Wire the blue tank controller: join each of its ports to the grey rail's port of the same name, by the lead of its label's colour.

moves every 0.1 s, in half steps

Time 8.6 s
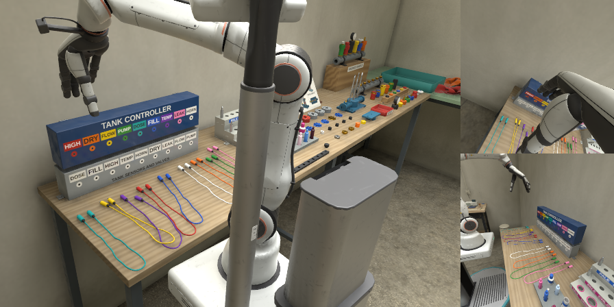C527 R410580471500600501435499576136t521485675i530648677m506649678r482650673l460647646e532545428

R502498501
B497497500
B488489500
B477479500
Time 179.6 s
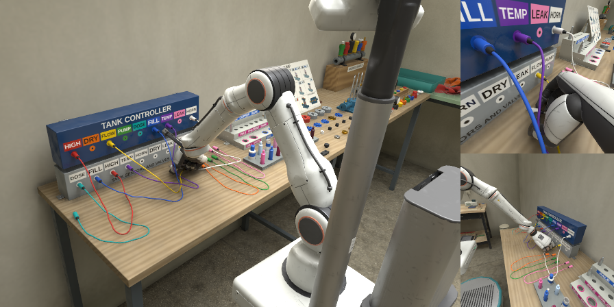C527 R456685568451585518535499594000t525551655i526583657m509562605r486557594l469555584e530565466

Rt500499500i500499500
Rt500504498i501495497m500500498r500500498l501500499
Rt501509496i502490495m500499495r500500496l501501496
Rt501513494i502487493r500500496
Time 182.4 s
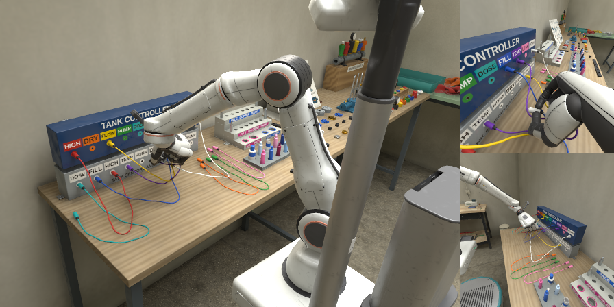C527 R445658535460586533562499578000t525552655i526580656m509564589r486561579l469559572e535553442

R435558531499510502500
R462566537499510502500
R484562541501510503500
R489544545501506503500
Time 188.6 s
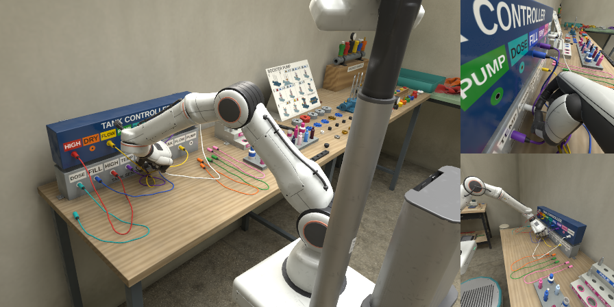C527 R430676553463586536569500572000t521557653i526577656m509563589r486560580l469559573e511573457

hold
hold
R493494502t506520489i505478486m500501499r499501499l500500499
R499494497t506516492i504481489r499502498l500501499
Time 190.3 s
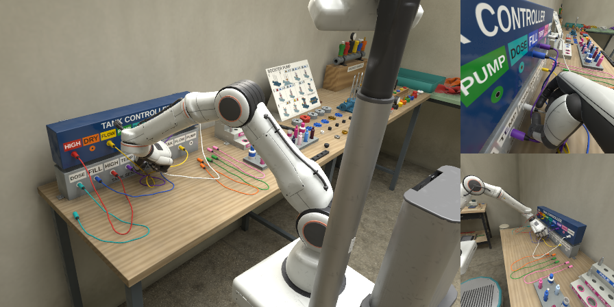C527 R430675552462586536568500573004t524548654i525587657m509561603r486557592l469555583e512572457

Rr500500502
Rl501500501
Rt500498501
R503496497t500499501m500500501
R509486493
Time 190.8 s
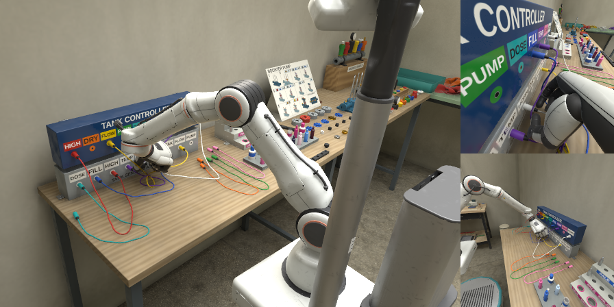C527 R430675552463586535568500573006t525546654i525586657m509561605r486557594l470555584e512572456

R516476485
R528468476t500500501
R542466469t500501501
R556466464500504500500t500502500
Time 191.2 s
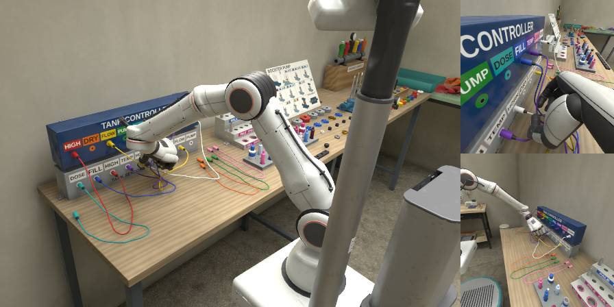C527 R437668546462585536569500573006t525546655i525586657m509561605r486557594l470555584e518566453

R570472462500508500500
R586484477498510499500
R597498498498510499500
R603510515498512499500
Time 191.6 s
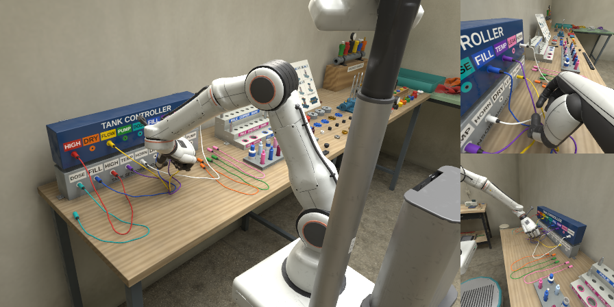C527 R456666543464585538573500568005t525547655i525586657m509561605r486557594l470555584e529557448

R602516525499514497500
R600520529501512498500
R597522532500512500500
R585526541500514500500
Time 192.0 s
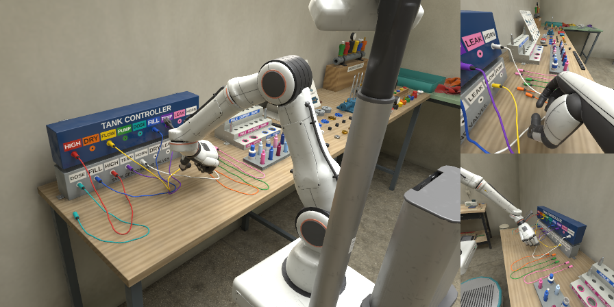C527 R477671550468585541579501561005t525547655i525586657m509561605r486557594l470555584e536554449

R572530548501514498500
R555530553501512498500
R540522552501512498500
R528514545501508498500
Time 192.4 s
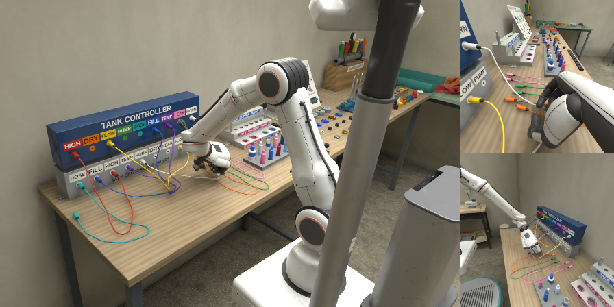C527 R488677561472586543584500554005t525547655i525586657m509561605r486557594l470555584e535557456

R520508533
R513504518
hold
hold
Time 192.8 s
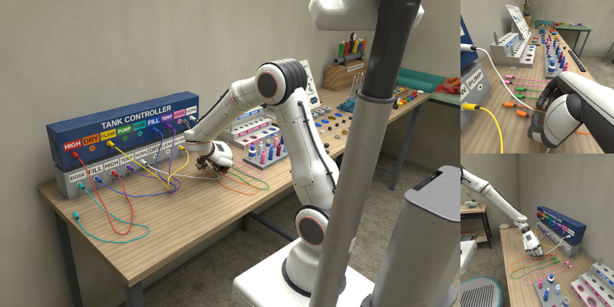C527 R490678565472586543584500554005t525547655i525586657m509561605r486557594l470555584e535558458

hold
hold
hold
R492506499500504500500t500499500i500501500
R484514498500508500500
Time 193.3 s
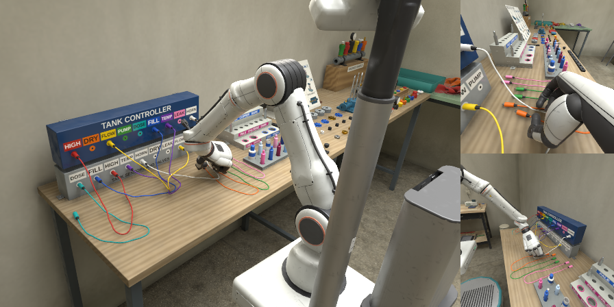C527 R489678565473586544585500553005t525547655i525587657m509561605r486557594l470555584e534559459

R479518499500510500500
R483516500500510500500
R491516501
R497516503
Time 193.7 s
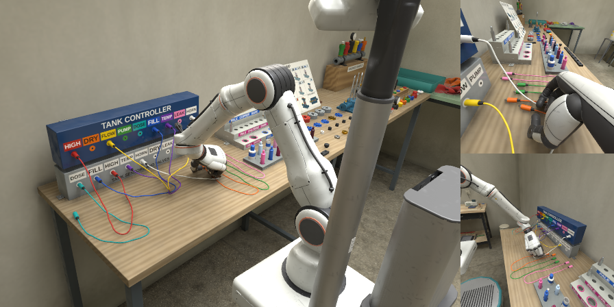C527 R486683565476586545588500547006t524547655i525587657m509561605r486557594l470555584e529563462

R505510508
R513506511
R510504512
R504504512
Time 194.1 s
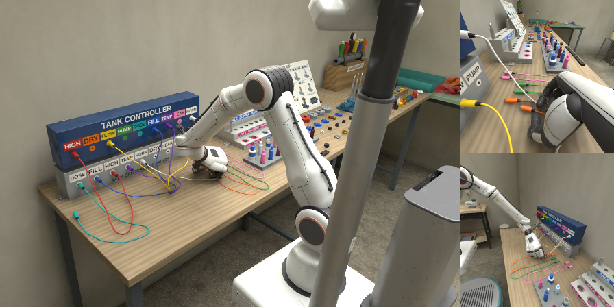C527 R487685567476586545588500547006t524547655i525587657m509561605r486557594l470555584e529564464

R497502514i500499500
R492502514i499500500
R492504516
R492506516
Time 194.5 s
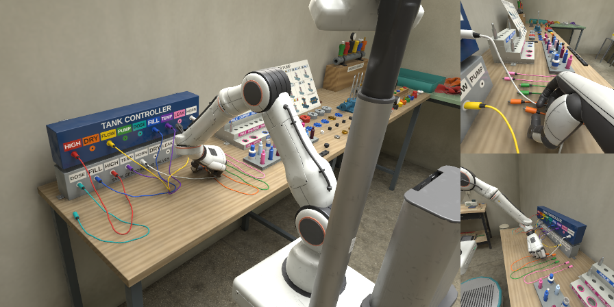C527 R485685571476586545588500547006t524546655i525586656m509561605r486557594l470555584e527566466

hold
R499504504i499501502
hold
Ri499502502
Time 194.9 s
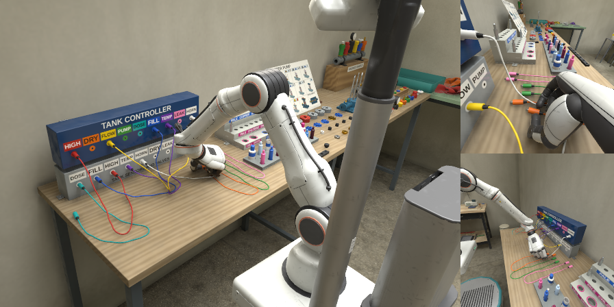C527 R485685572476586546588499547006t525547655i525586656m509561605r486557594l470555584e527567466

Rt500503500i500499502
R501504498t500505500i500496501
R501504496t500505500
Rt500504500i501495500
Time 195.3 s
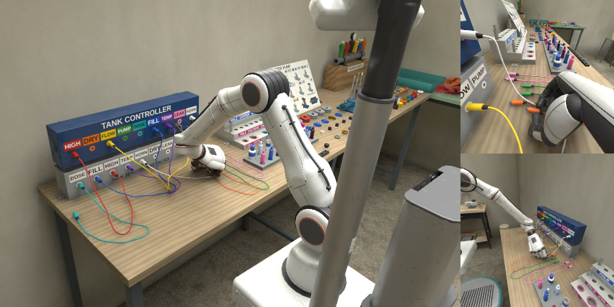C527 R485685572476586546588499547000t525551655i525584657m509561605r486557594l470555584e527567466

Rt500503500i500501500
Rt500501499i500497499
Rt500506496i501492496m500500496r500500497l500501497
R501496496t501511494i502487494m500499495r500500496l501500496
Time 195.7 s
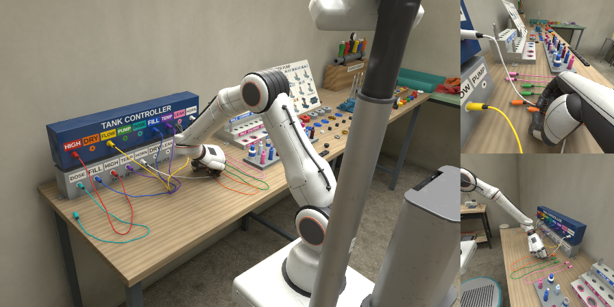C527 R485685572476586546588499547000t525553654i526582656m509561604r486558593l470556584e527567466

R500486494t501512494i502487494m500500495r500500496l501501496
R498474493499496502500m500500495r500500496l501501496
R496466494501492503500t501508496i502492496m500500495r500500496
R489464496500490500500t500505498i501495498m500500496r500501496l501501497
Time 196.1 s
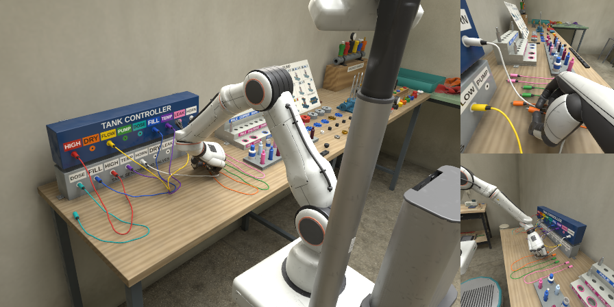C527 R484681571474585545587500550000t525553654i526580656m509561597r486557587l470557578e529564464

R478464496500488500500m500500496r500501496l500501497
R463466497500486500500m500500496r500501496l500501497
R451470499500486500500m500500496r500501496l500501497
R440480501500486500500m500501497r500501496l500501497
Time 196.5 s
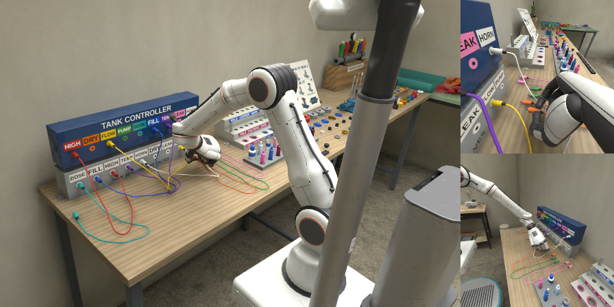C527 R476674570470586542581500558000t524553654i526581656m509561592r486559582l469558574e530562461

R430488504500486500500m500502498r499501497
R423490505499486502500t501506497i501493497m500502498r499502498l500501499
R420494502501486503500t501507497
R425500489502486501500t501509496i501491496
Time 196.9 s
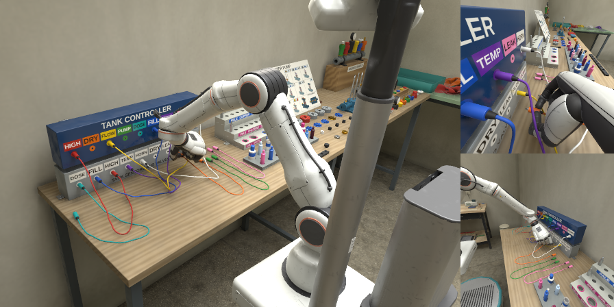C527 R459672571466586539575500566000t524553654i526581656m509564589r485560580l469560572e524566462

R436506478500486500500t501510495i502490495
R450506473501488503500t501509496i502491496r500501499
R464506471501490503500t501510495i502490495
R473504470t501509496i501491496
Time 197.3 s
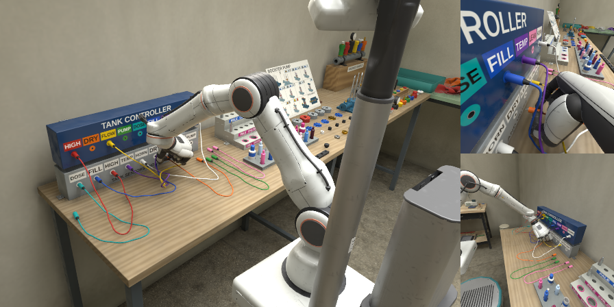C527 R447674565463586536569500572000t524553654i526580656m509564589r486561579l469560572e520568461

R482500478t501506498i501494498m500501499
R492500486
R498498495t501506497
Rt501507497m500500501
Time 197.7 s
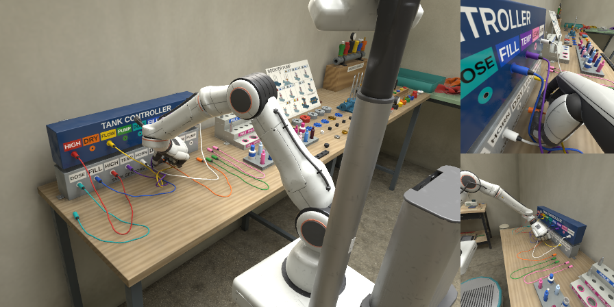C527 R444674562462586536569500573000t524552655i526580657m509565588r486561579l469560572e519568460

R502498501
R501498503t501508496i501492496
R495500509500502500500t501511494i501489494r500500501
R488502515500504500500t502512494i502489494
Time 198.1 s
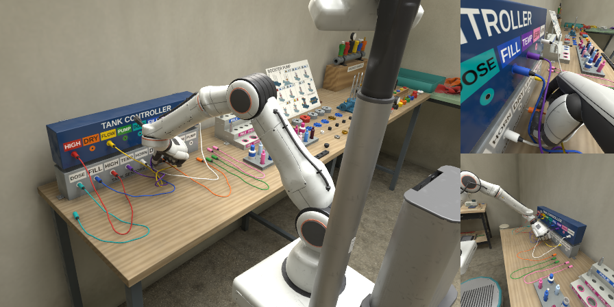C527 R443674563462586536569500573000t524553655i526580657m509564589r486561579l469560572e518569460

R487502517r499500500
R489498513
R488494510
R485494507
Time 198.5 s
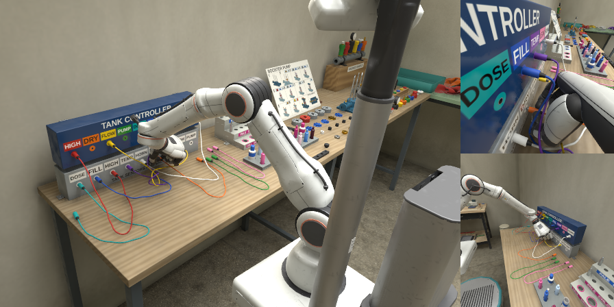C527 R440675566463586536570500572000t524553654i526580656m509564589r485561580l469560572e516572462

R481494510t502514493i502486493r500501499
R481496512t503516492i503484491
R486496510t504519491i504482490
Rt504521489i504480488
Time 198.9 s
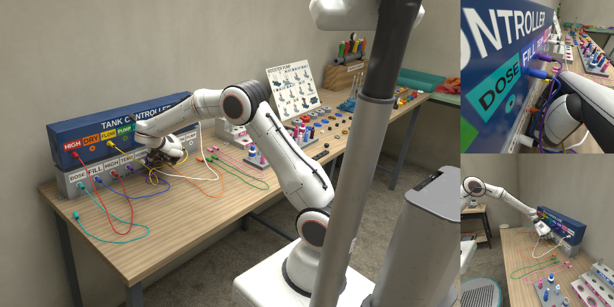C527 R438674567463586536570500571000t522553654i526580657m509564589r485561579l469560572e515574463

Rt505523488i505477487
Rt505524487i505476485
hold
Rt505522488i505478486
R495496502t505518491i504481490m500500499r500501499l500500499
R499496497t504514493i503485492m500500498r500501498
R501496496t503510496i502489495l500501498
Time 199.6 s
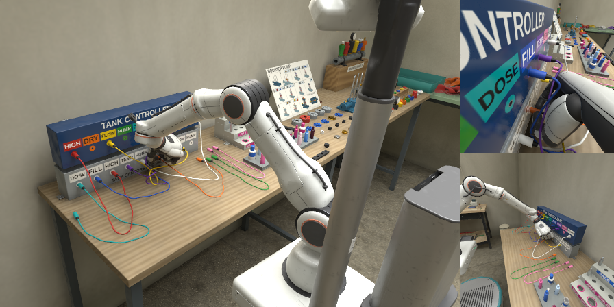C527 R438674567463585536570500571000t523554654i526580657m509564588r485562579l468560571e515573463

R504498495t502506498i501493497l501500499
Rt502505498i501494497l501500500
Rt502504499i501495498m500500501r500499501l501499502
Rt501503499i501496498m500499503r500499503l501499503
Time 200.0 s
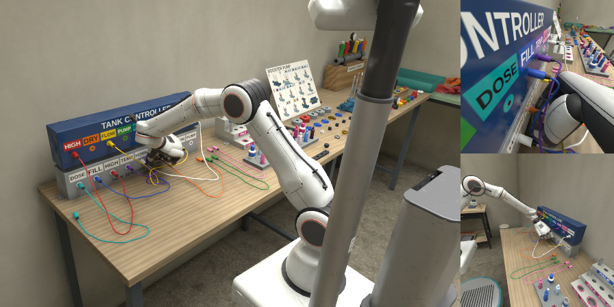C527 R439674567463585536570500572000t524553655i526581657m509564588r486561579l468560572e515573463

Rt501502499m500499505r500498504l502498504
Ri500497499m500499505r500499502l501499502
Rt501501499i500499499m500499506r500499502l501499502
Rt501497499i500502499m500499508r500499503l502497504
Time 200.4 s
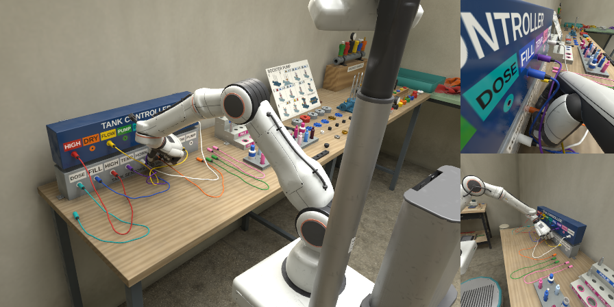C527 R439674567463585536570500572000t524553655i526582657m509562595r486560583l469558575e515573463

Rt501495500i500504499m500500505r500498510l500499506
Rt500495500i499504499m499500503r500499506l500499505
Rt500495501m499500503r500500505
Rr500500503l501500502
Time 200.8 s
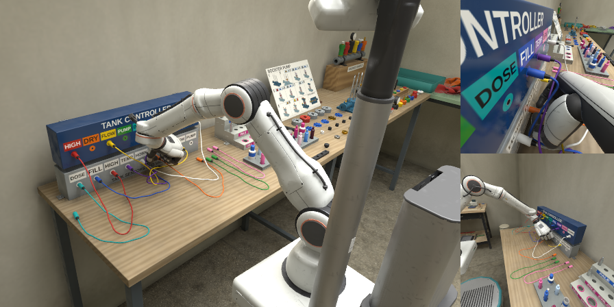C527 R439674567463586536570500572004t525549654i525586656m509562601r486558591l469556581e515573463

Rt500496501m500500503l501500502
Rm500500503r500499502l501500503
Ri500499500m500500503
R501496496m500500503r500499501
R508486490
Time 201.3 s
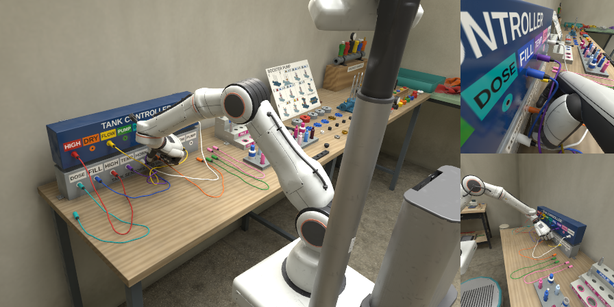C527 R439674566463586536570500572005t525547654i525587657m509561605r486557594l470556584e516572462

R516476485
R531474475
R544478468t499500500
R560482461t500502500
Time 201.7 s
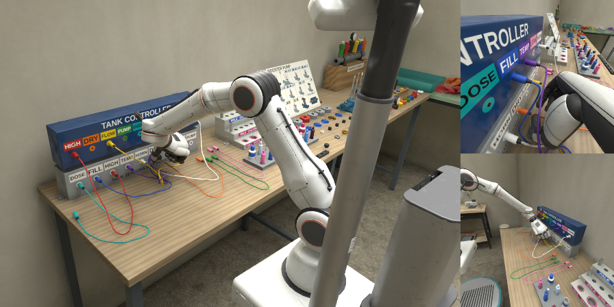C527 R446669560463585536570500572007t524546655i525586657m509561605r486557594l470556584e521566458

R571486458500498500500
R588490471501494498500
R598494490501490498500
R601498510501490498500
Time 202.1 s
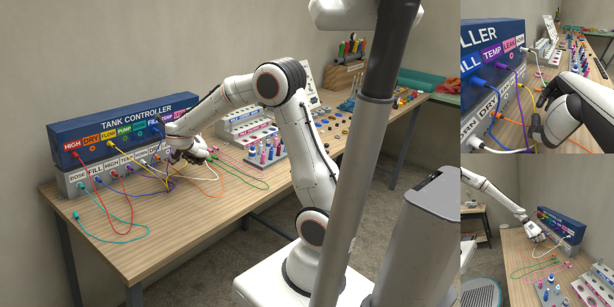C527 R465667556461585535565499576005t524547655i525586657m509561605r486557594l470556584e533556452

R600498525501490498500
R599498533501490498500
R597498537503490497500
R593502543503490497500
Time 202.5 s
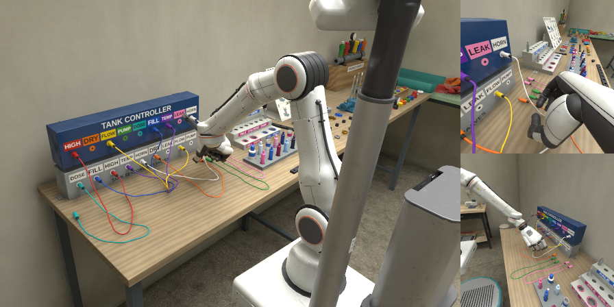C527 R486668563459585533558497581005t524547655i525586657m509561605r486557594l470556584e545552451

R582506554503490499500
R566512570503492499500
R548518582503492497500
R525524586503492497500
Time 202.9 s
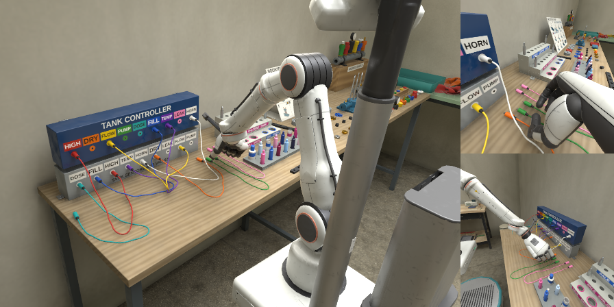C527 R499671579458586530552495585005t524547655i525586657m509561605r486557594l470556584e549553458

R501528582503490499500
R479528567504490500500
R466524549504494500500
R462518533504498500500
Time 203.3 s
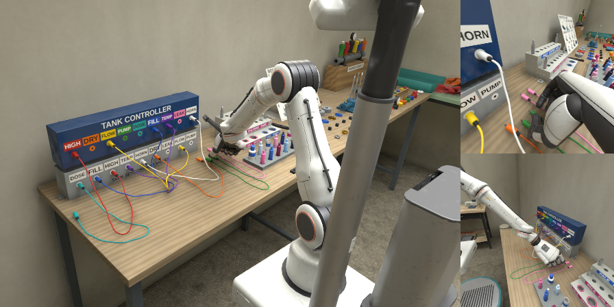C527 R494678592457586528546494589005t524547655i525586657m509561605r486557594l470556584e546561470

R467514520
R479506509
hold
R498496499
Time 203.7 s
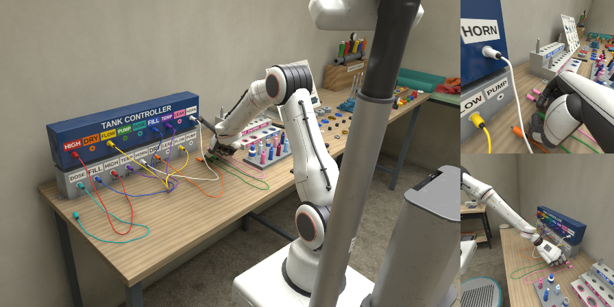C527 R491679594457585529546493589005t524547655i525586657m509561605r486557594l470556584e543564473

hold
hold
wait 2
R499498497
hold
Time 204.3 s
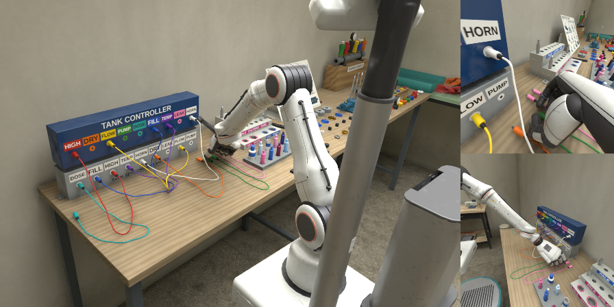C527 R491679594457585529546493589005t524547655i525586657m509561605r486557594l470556584e543564473

hold
hold
R485500488
R468502477498502499500
R459502467
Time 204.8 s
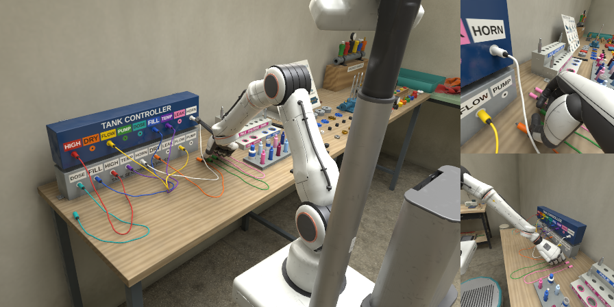C527 R487680592457585529546493588005t524547655i525586657m509561605r486557594l470556584e541564472

R462504464499502502500
R475514471499502502500
R486524482497502501500
R495526492
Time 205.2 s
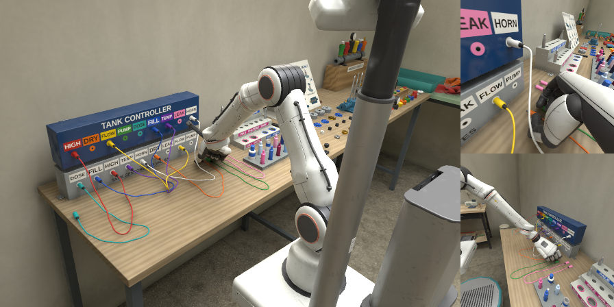C527 R481683586457586529548495587005t524547655i525586657m509561605r486557594l470556584e538564471

R499520497500500500500
hold
R501508496
hold
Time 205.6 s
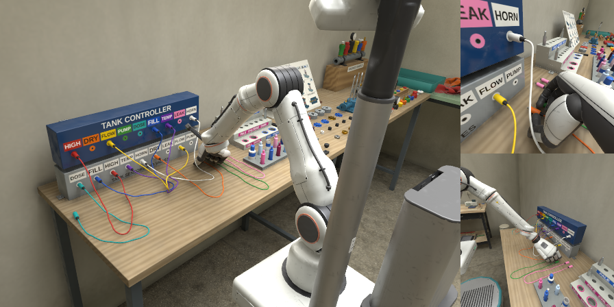C527 R481685586457585529548494587005t524547655i526585656m509562605r486557594l470556584e537565472

hold
Rt500502499i500499501
Rt500504500i500497501
Rt500504500i500496501
Rt500504500i500496501
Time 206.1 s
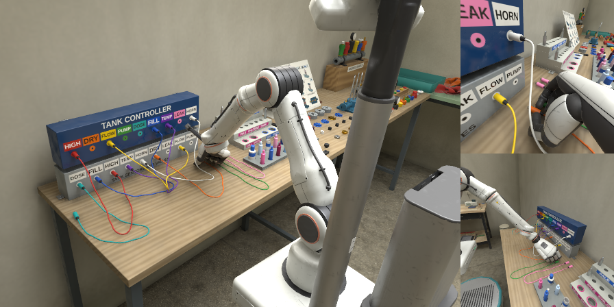C527 R481685586457586529548494587000t524551655i526582656m509562605r486557594l470556584e537565472

Rt500499499i499500500
Rt500505498i500496498m500500498r500501498l500500499
Rt501510495i501491495m500499495r500500496l500500496
Rt502514494i502488494r500500496l501501496
